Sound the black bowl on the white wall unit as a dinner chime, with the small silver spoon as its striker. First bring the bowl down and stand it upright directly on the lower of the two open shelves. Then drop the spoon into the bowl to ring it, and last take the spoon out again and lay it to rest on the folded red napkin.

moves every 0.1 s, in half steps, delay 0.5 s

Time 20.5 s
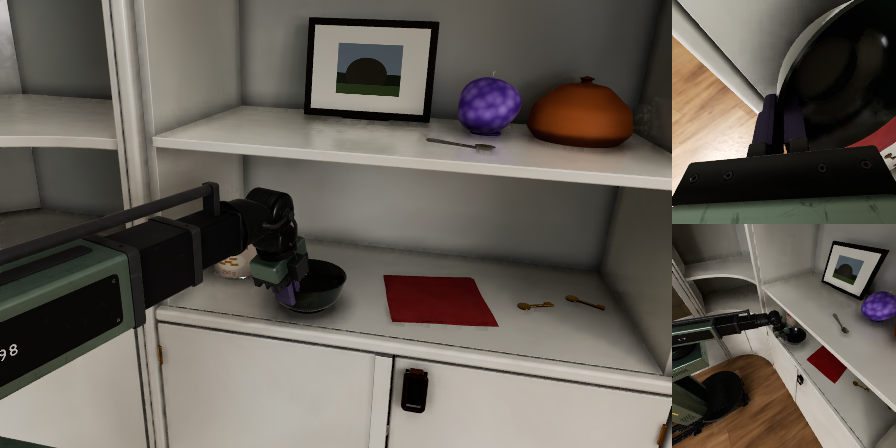C521 R483618466515596526547470583006e463572432

R499498498505500497500
R497494495510500493500
R495486492519500490500
R492480488526500485500
R490474485530500483500
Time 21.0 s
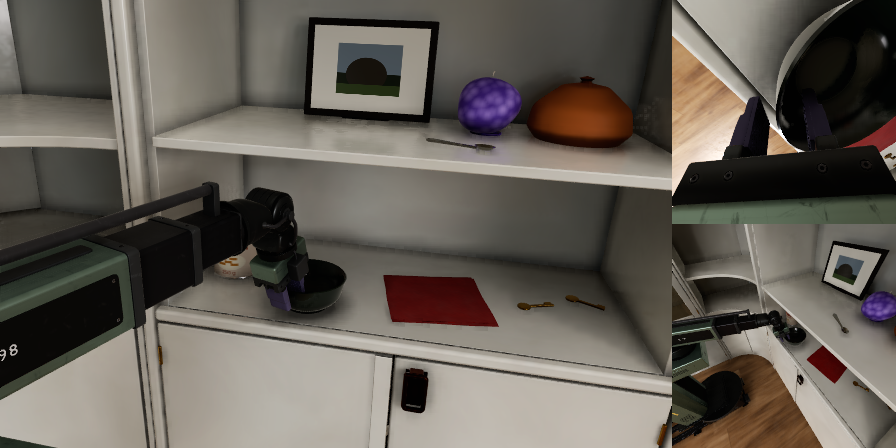C521 R483618466515596526548470583036e463572432

R491468482531500482500
R491466479530500483500
R496468472526500485500
R515482457513504491500
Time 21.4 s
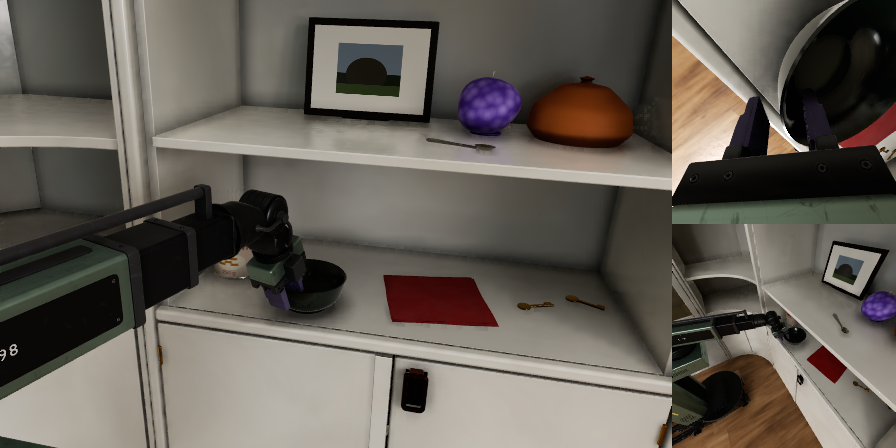C521 R482617465519592533546461580036e461572428

R535498441499508496500
R550510431488510500500
R557516427483510504500
R548516442486508504500
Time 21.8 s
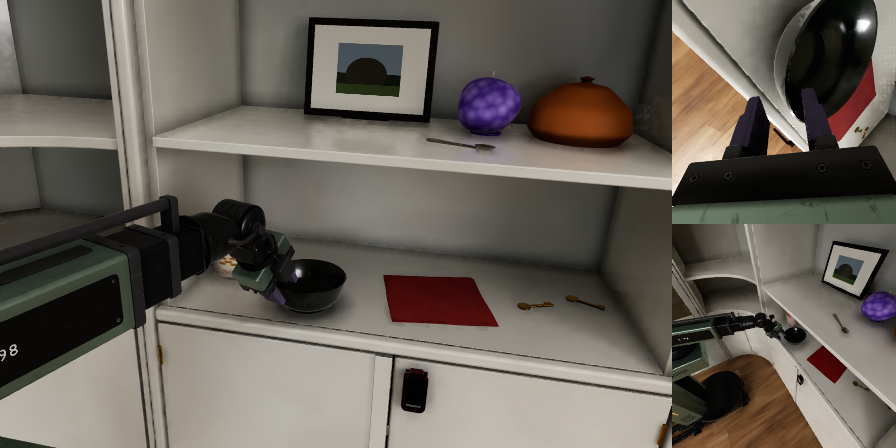C521 R480610461530579553539439569036e453572414

R532510462491506504500
R516506480494504502500
hold
hold
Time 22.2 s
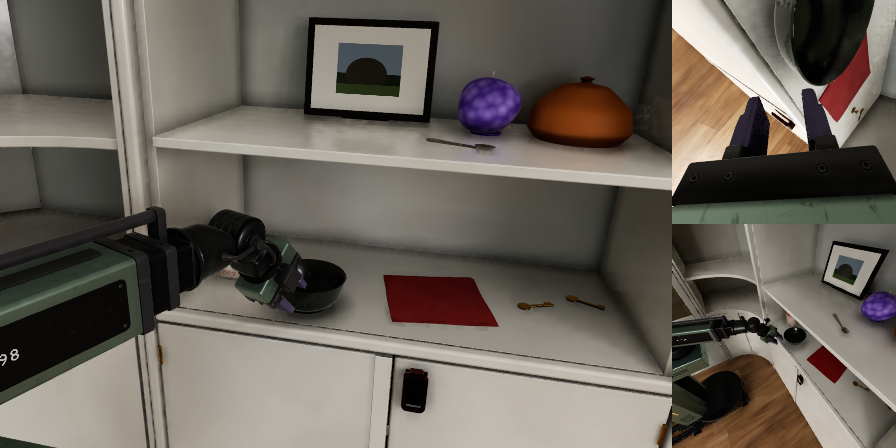C521 R487609449536577553540436565036e455572403

hold
R500498500
R500492500
R500484500e501484502
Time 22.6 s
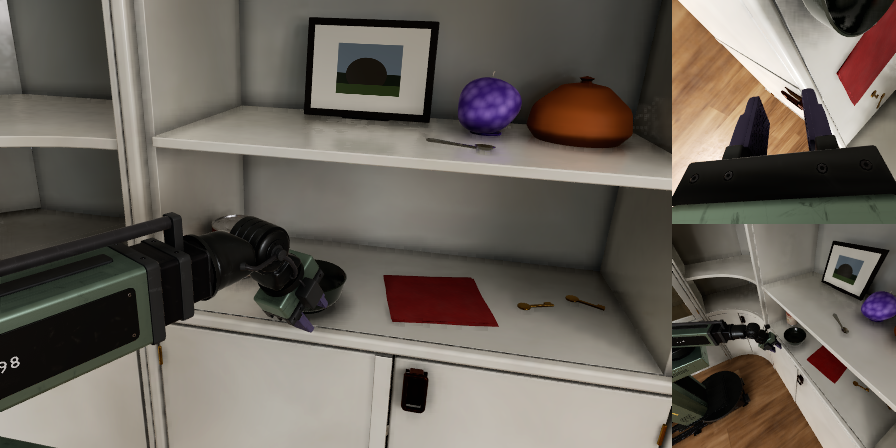C521 R494611440536581546544442568036e461572399

R500476500e501476502
R500468500e501468502
R500460500e500462500
R500454500e499458498
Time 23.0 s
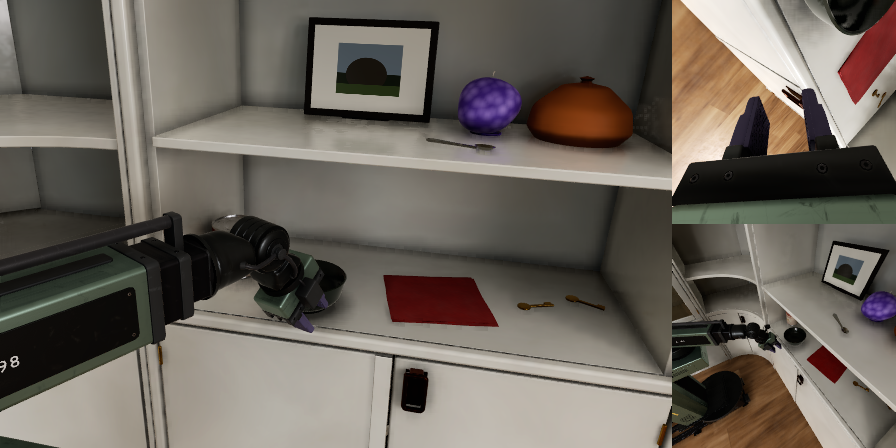C521 R494611440536581546545442568036e461571399

R500448500e498456497
R500444500e497458495
R500444500e498458497
R500448500e500458500
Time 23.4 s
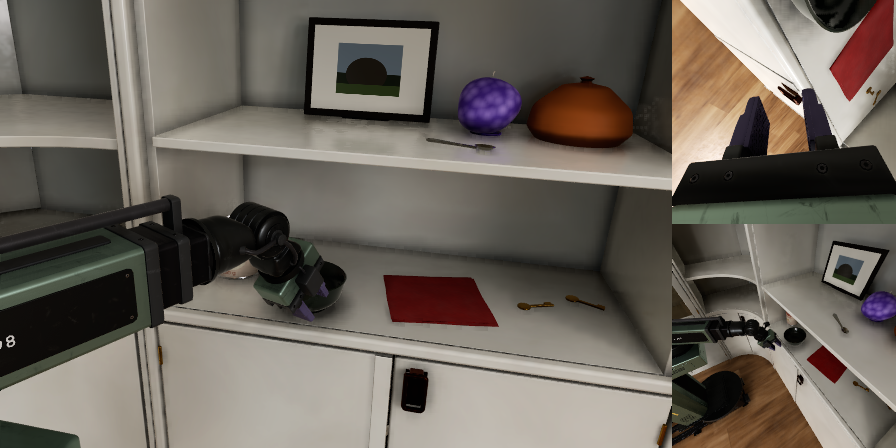C521 R494605440536581546545442568036e461566399

R500448500e500458500
R500448500e500458500
R500448500e500458500
R500448500e500458500
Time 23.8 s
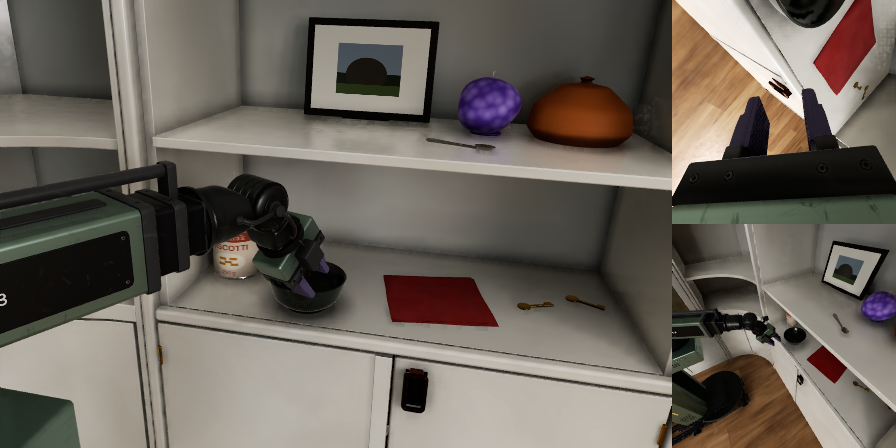C521 R494594440537580547544440567036e460556398

R500448500e500458500
R500448500e500458500
R500448500e500458500
R500448500e500458500
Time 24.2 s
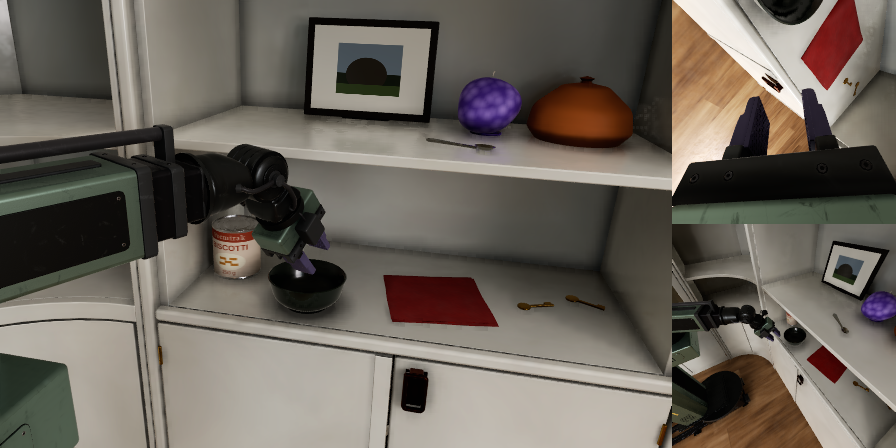C521 R494584440537580547544440567036e460546398

R500448500e500458500
R500448500e500458500
R500450500e500458500
R500448500e500458500
